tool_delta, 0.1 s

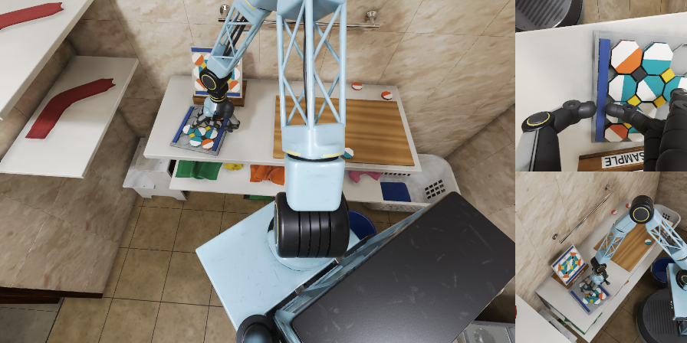R -155 815 661, -7 100 1, -97 -7 24, 13, tips 0 -20 158, 30 118 163, 0 17 161, -30 117 163. Camera 854, 0 88 48, 100 0 0

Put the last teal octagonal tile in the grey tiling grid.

R500479481500500503518t500490500i500506495m500510499r500507494
